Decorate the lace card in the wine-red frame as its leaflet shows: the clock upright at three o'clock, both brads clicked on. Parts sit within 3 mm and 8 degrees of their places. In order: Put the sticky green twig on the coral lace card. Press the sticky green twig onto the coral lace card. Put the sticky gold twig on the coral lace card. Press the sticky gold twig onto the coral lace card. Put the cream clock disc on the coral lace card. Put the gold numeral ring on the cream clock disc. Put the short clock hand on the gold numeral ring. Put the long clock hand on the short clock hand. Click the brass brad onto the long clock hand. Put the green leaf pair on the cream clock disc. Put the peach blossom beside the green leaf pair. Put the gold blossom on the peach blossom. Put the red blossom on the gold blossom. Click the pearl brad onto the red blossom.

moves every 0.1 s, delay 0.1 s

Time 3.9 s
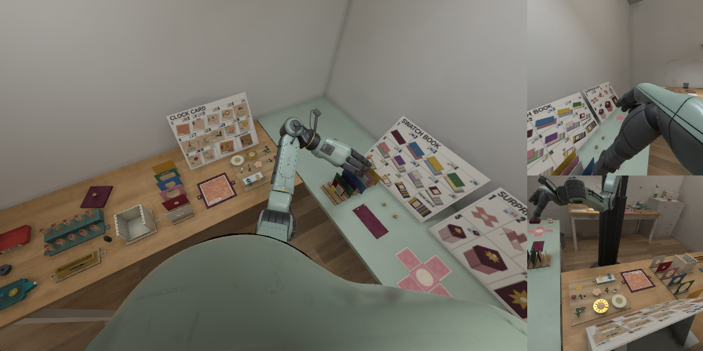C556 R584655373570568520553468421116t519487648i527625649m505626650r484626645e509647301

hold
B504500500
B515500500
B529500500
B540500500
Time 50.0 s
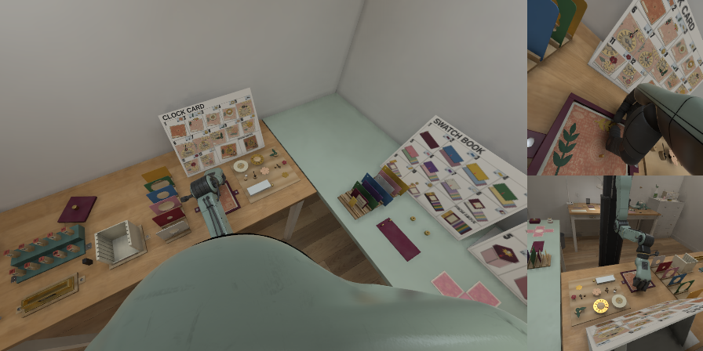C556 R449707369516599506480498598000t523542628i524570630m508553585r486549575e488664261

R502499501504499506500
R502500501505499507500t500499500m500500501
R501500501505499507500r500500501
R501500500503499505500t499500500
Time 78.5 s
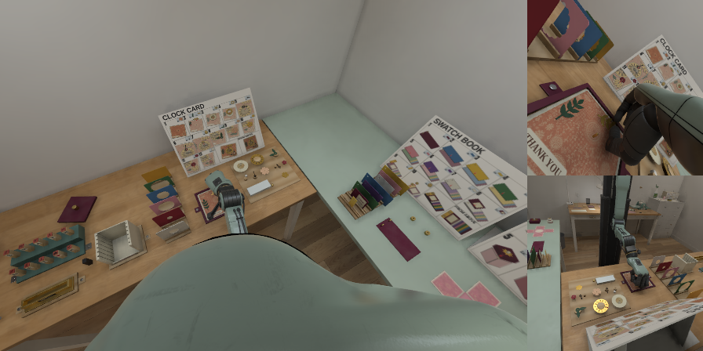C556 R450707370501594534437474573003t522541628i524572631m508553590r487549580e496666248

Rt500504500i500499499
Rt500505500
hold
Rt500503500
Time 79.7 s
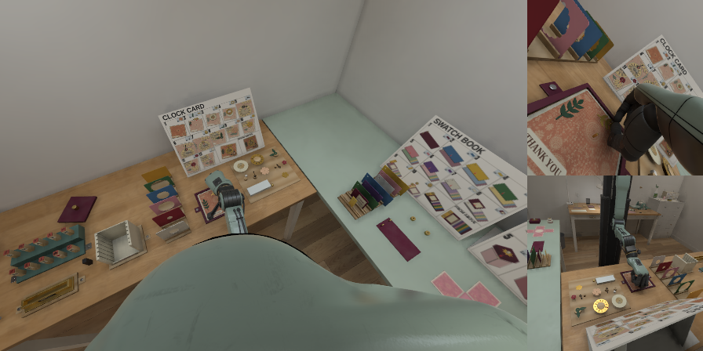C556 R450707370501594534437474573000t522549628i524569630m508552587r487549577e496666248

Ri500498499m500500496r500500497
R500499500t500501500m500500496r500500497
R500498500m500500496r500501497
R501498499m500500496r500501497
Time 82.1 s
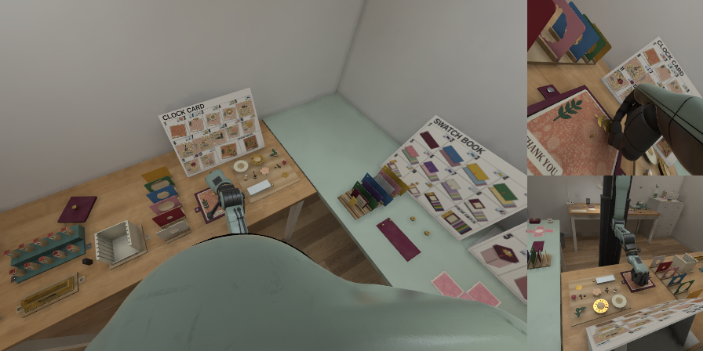C556 R450704369501594534437474573000t522551627i525567630m508553582r487549573e496666248

hold
hold
R500500499
R501500498
hold
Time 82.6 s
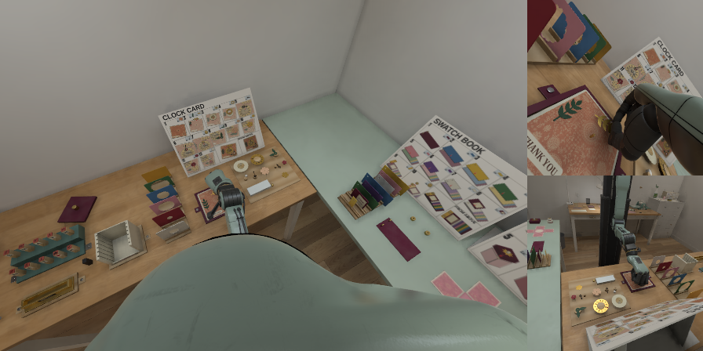C556 R450704369501594534437474573000t522551627i525567630m508553583r487549573e496666248

R501500499
hold
hold
R501501500
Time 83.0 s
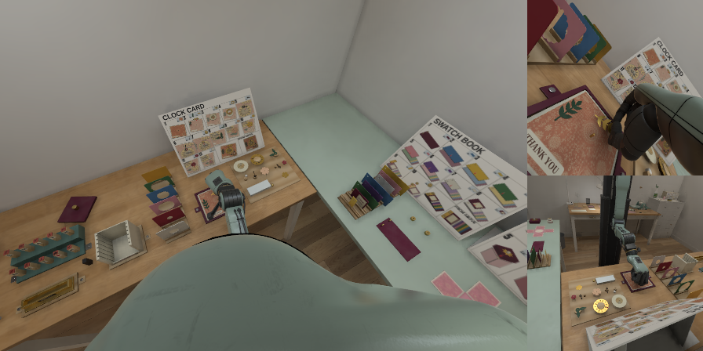C556 R451704369501594534437474573000t522551627i525567630m508553583r487549573e496666247

R500502500
R500502499
R500502498
R500501498
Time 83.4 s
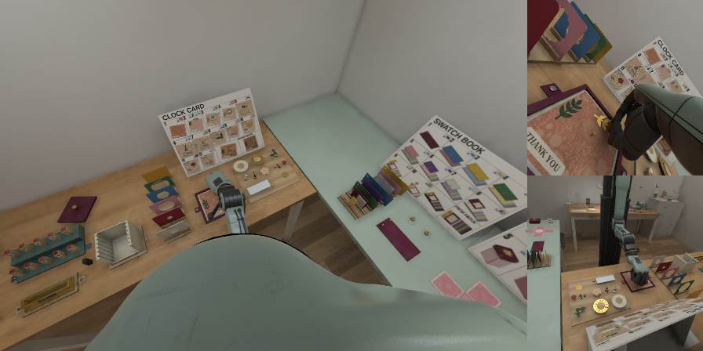C556 R451705369501594534437474573000t522551627i525567630m508553583r487549573e496666247

R500501498
R501500498
R501499498
R500497499
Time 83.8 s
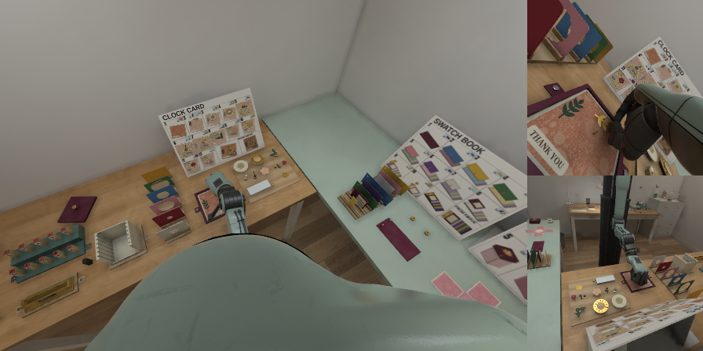C556 R451705368501594534437474573000t522551627i525567630m508553583r487549573e496666246

R500497500
R500497501
R499497502
R499497503
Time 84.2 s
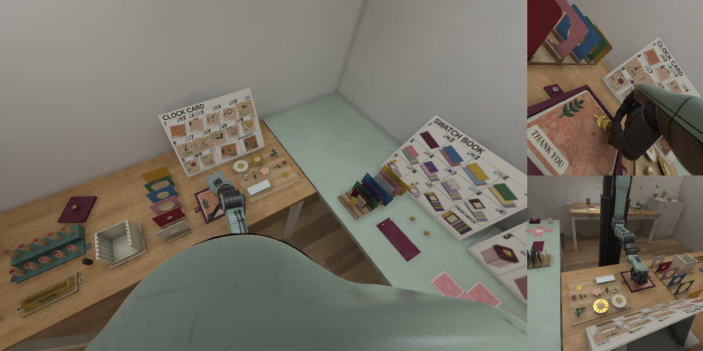C556 R451704368501594534437474573000t522551627i525567630m508553583r487549573e496666246

hold
R500499502
R500499501
hold
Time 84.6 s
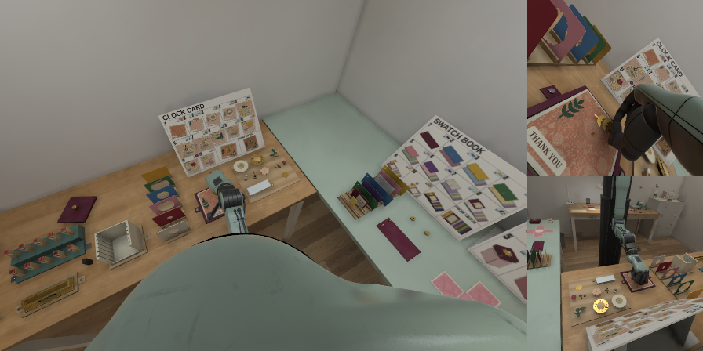C556 R451703368501594534437474573000t522551627i525567630m508553583r487549573e496666247

hold
R501500499
R501500498
R501500498
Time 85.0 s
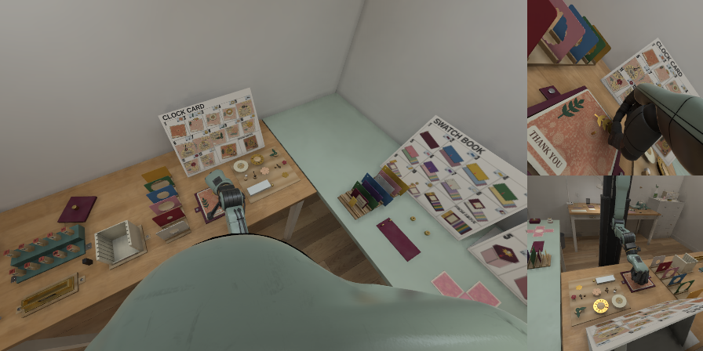C556 R451703368501594534437474573000t522551627i525567630m508553583r487549573e496666247

R501501498
R501502499
R501503499
R501503500
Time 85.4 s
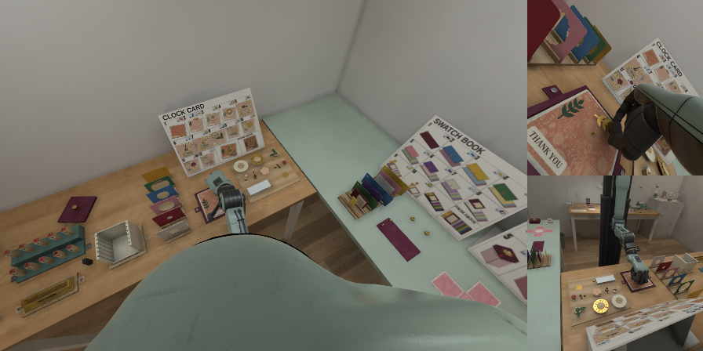C556 R451703368501594534437474573000t522551627i525567630m508553583r487549573e496666246

R500503500
R500502500
hold
hold
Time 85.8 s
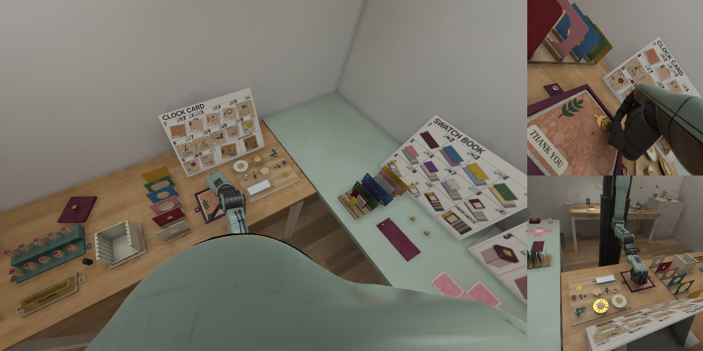C556 R451704368501594534437474573000t522551627i525567630m508553583r487549573e496666246

R500500499500503500500
R501500499500507500500
R502500499500511500500
R502500499500514500500
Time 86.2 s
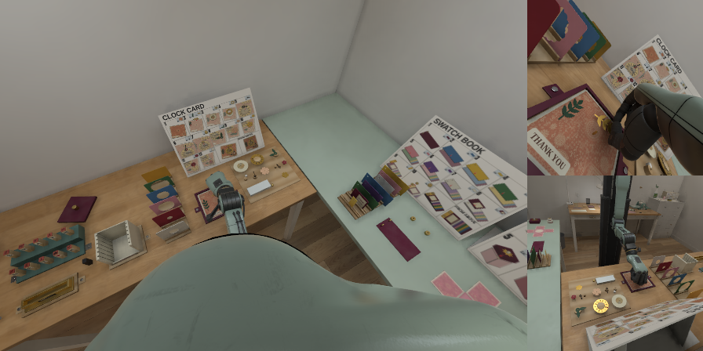C556 R451705367503594534441474576000t522551627i525567630m508553583r487549573e496666245

R502500498500516500500
R502499497500517500500
R502499497500518499500
R502500497500518499500
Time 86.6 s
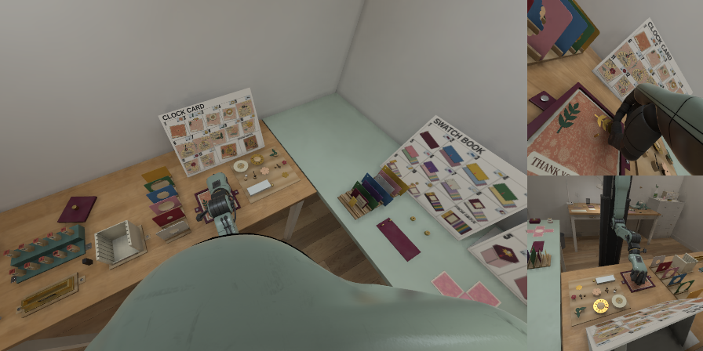C556 R453705366510594532461474588000t522551627i525567630m508553583r487549573e497666244

R502500497500518500500
R501500497500518500500
R501500497500518499500
R501501497500518499500
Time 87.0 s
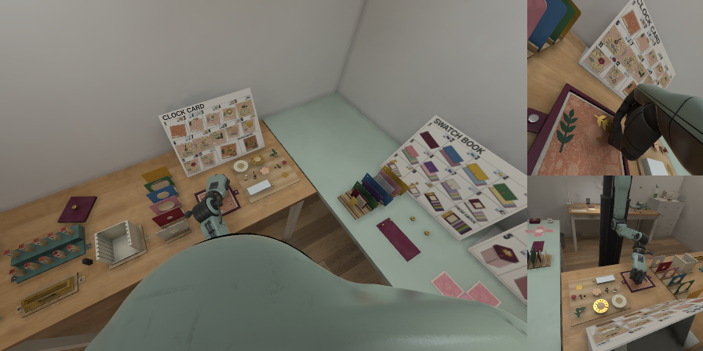C556 R454705365519594528487474596000t522551627i525567630m508553583r487549573e495666246

R500500497500518500500
R500500497499517500500
R500500497499517499500
R500500496500516499500
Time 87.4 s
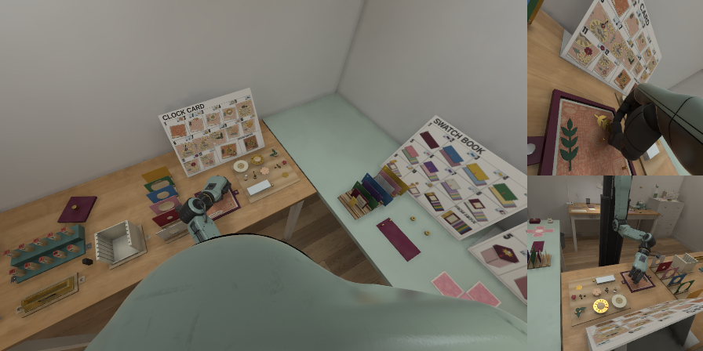C556 R455704363526594522514473595000t522551627i525567630m508553583r487549573e491666251

R500500497500513500500
R500500498499509500500
R500500499499506500500
hold
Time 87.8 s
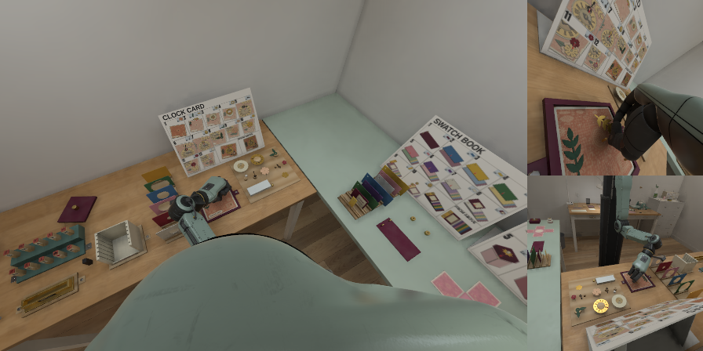C556 R455704362530594517533473591000t522551627i525567630m508553583r487549573e487665256

R499500501500501500500
R498500502
R498500502
R498500502
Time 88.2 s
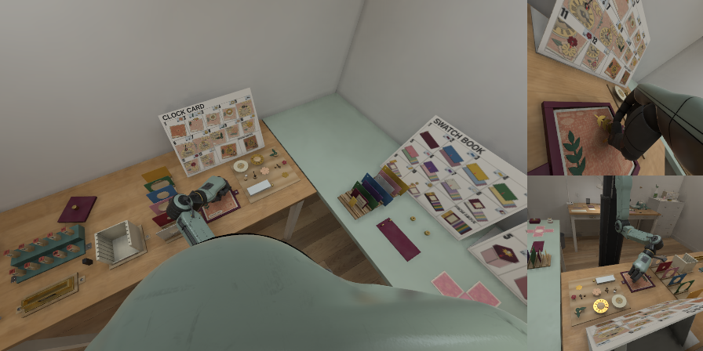C556 R455705362530594516535473590000t522551627i525567630m508553583r487549573e485664257

hold
hold
hold
hold
R500499501
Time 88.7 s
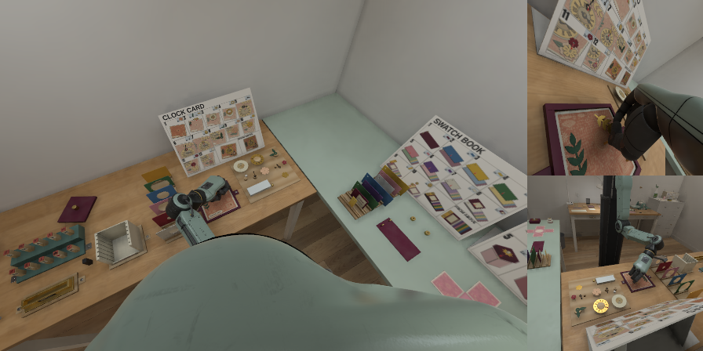C556 R454705362530594516535474590000t522551627i525567630m508553583r487549573e485664258

R499498501
R499498501
hold
R500499500
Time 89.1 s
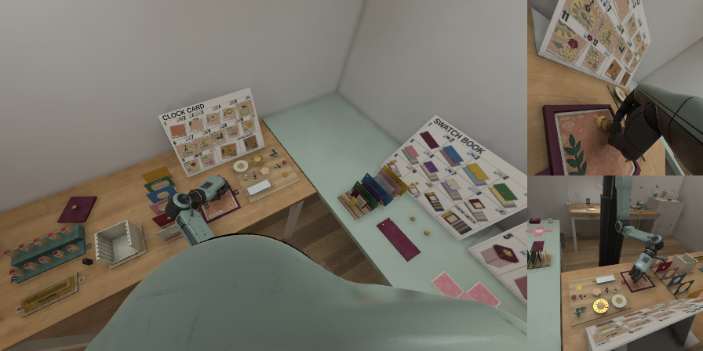C556 R454704363530594516535474590000t522551627i525567630m508553583r487549573e485664258

hold
hold
R500499501499498500500
R500498502499495501500
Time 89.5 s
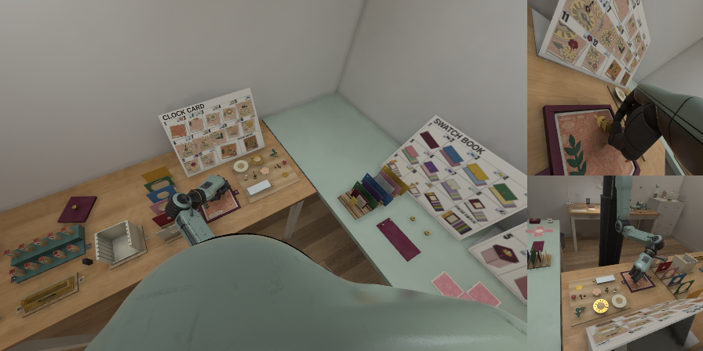C556 R454704363530594516535474590000t522551627i525567630m508553583r487549573e485664258

R500498503499492503500i500498499
R500499504498489504500t501502499m500500499
R500500505497487505500t501503499i501497499m500500498r500501498
R500501505497485505500m500500497
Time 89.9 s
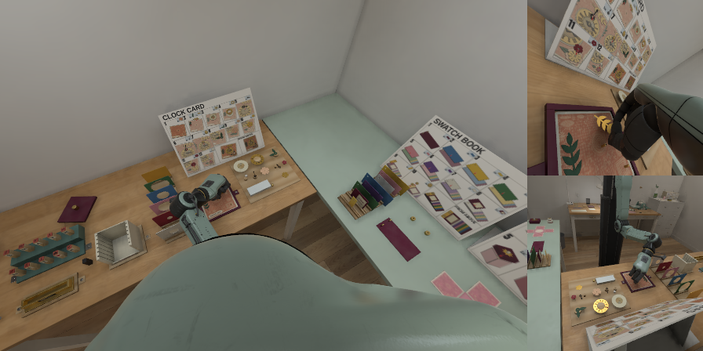C556 R454703364525595517525477594000t522551627i525567630m508553582r487549573e487665256

R499501505497484505500t501504498i501496498r500501497
R499501505497484504500t501505498m500500498
R499501505497484504500i501495498
R498502505496484504500t501506497i501494497m500501498r500501499
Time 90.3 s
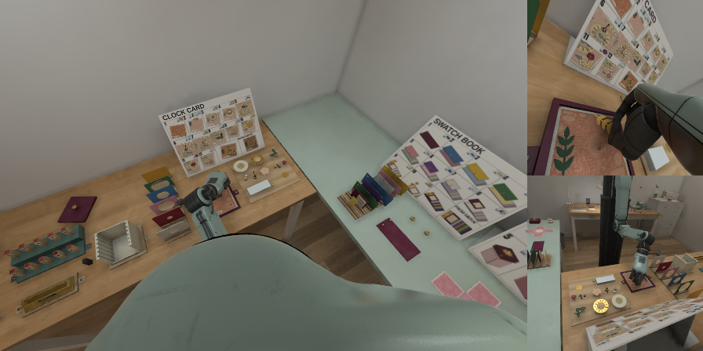C556 R453704366515598516503483599000t523551627i525567630m509553579r487550570e491665254

R498501506496484504500t501506497r500501498
R498501506495485504500m500501498
R497502506495485504500t501506497i501493496
R497502505495484503500
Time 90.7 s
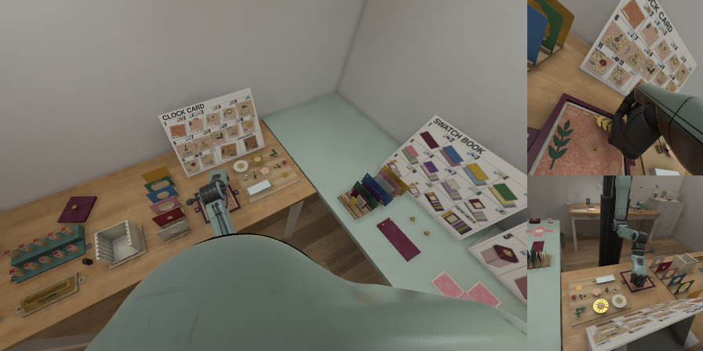C556 R451705369506599512480490597000t523552627i525566630m509554577r486551568e492665255

R497502505495485502500r500500499
R497501505496486502500m500500499
R497501503496488502500
R498501503497491501500t501505498i501494497
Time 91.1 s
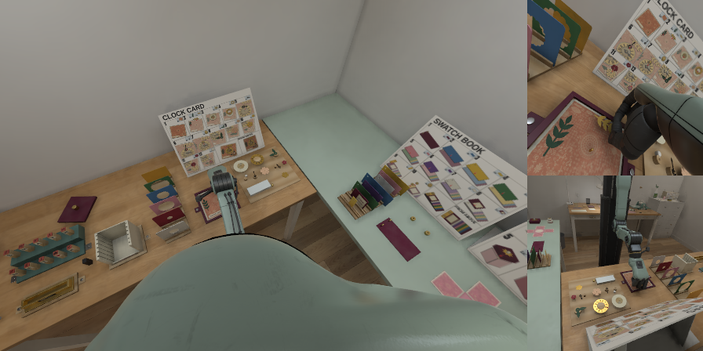C556 R450706371500600505458495590000t523552627i525566630m509554576r486551568e492664261

R499501502498494501500t500503499i500496498m500500501r500500501
R499500501498496501500t500502500i500497499m500499503r500499502
R499500500499498500500i500497498r500499503
Ri501497498m500499503r500499503
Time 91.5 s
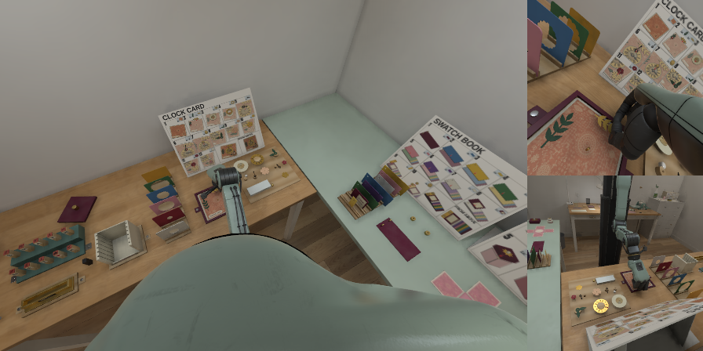C556 R449706371498600502448498585000t522552627i525566630m509554577r487551568e491663265

Rt501503499
Rt501502499
Rm500500501
R501500500t500501500i500498499
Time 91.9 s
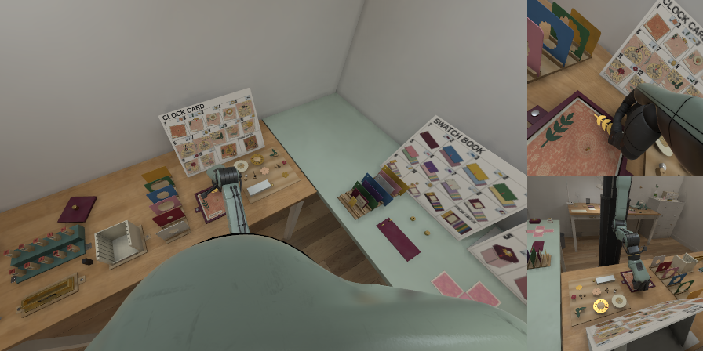C556 R449706371499600501448498585000t522552628i525567630m509553580r487550571e491663265

hold
R501501499
R501502500t500501500r500500501
Rm500500501
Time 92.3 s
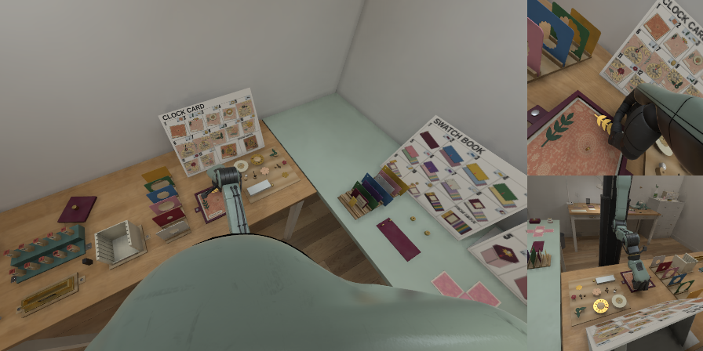C556 R449706371499600501448498585000t522552628i525567631m509553580r487550571e491663265

R500501500
hold
Rr500499501
Rm500500501
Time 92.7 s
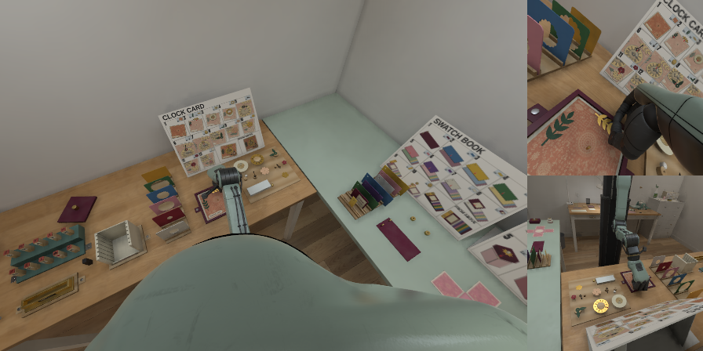C556 R449707371499600501448498585000t522551628i525567631m509553581r487550572e491663265

hold
hold
R500500500501500499500
R500500500502500497500
R499500500502500495500
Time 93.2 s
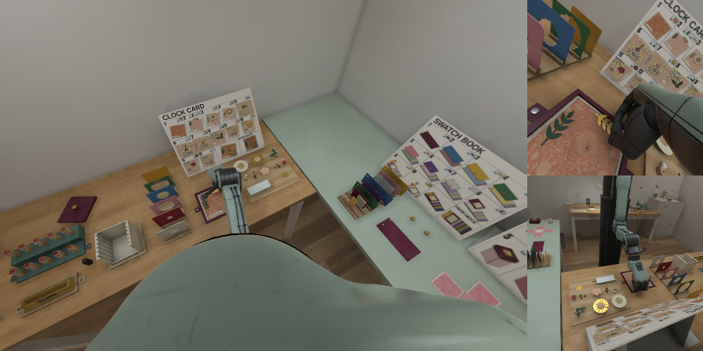C556 R449707371500600502448498585000t522551628i525567631m509553582r487549573e491664265

R499500499503500494500
R499499499504500494500
R499499499503500494500
R499499500
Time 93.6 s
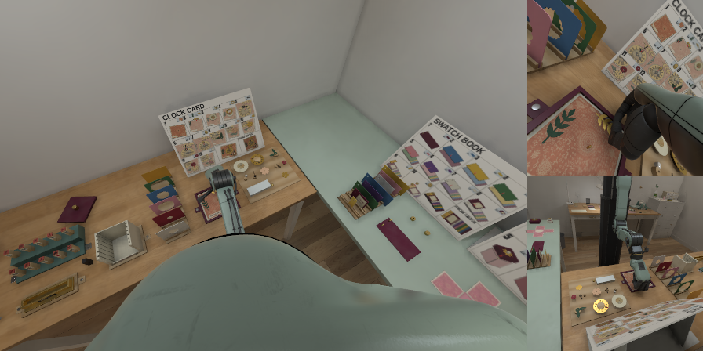C556 R449707371509599507448499585000t522552628i525567631m509553582r487549573e491664263

hold
hold
hold
R500501500
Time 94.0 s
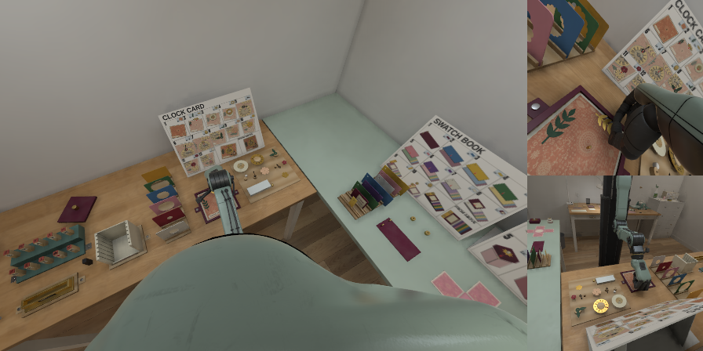C556 R449707371511599507448499585000t522551628i525567631m509553582r487549573e490664263

hold
hold
R500501500
hold
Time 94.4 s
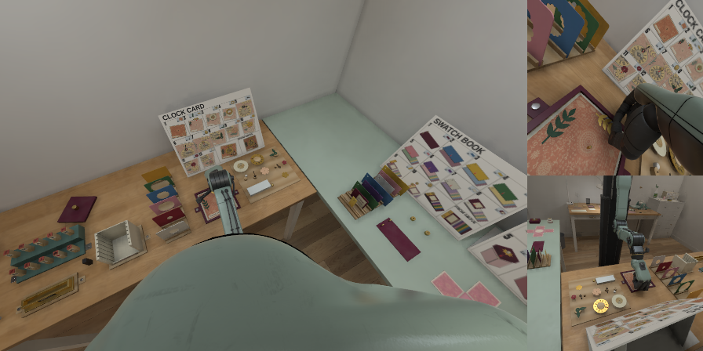C556 R449707371511599507448499585000t522552628i525567631m509553582r487549573e490664263

hold
hold
R499500501
hold
